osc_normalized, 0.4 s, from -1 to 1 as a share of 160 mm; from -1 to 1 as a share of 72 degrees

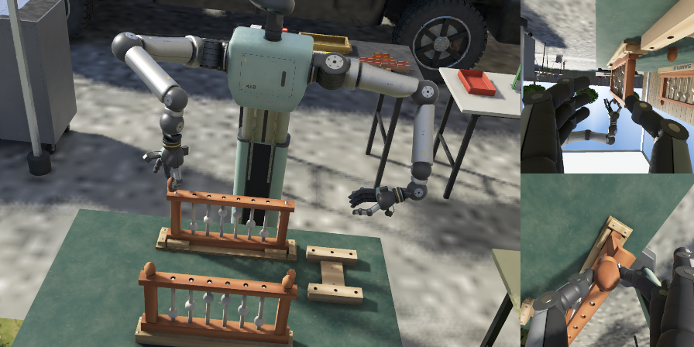R 516 -254 1080, 0 0 -100, -78 -63 0, 26, tips 0 -23 145, 23 86 142, 0 20 146, -23 80 144. L 317 401 943, 15 -91 -38, 99 16 0, 44, tips 0 32 145, 23 -30 147, 0 -30 146, -23 -30 147. Base. Camera 1988 131 2199, -82 -5 -57, -12 99 9

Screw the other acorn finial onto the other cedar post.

[0.000, -0.002, -0.001, 0.000, 0.000, 0.000, 0.83, 0.000, 0.000, 0.000, 0.000, 0.000, 0.000, 0.000, 0.000, 0.000, 0.000, 0.000, 0.000, 0.000, -0.002, 0.001, 0.000, 0.000, 0.000, 0.30, 0.000, 0.000, 0.000, 0.000, 0.000, 0.000, 0.000, 0.000, 0.000, 0.000, 0.000, 0.000, -0.020, 0.295, -0.073]
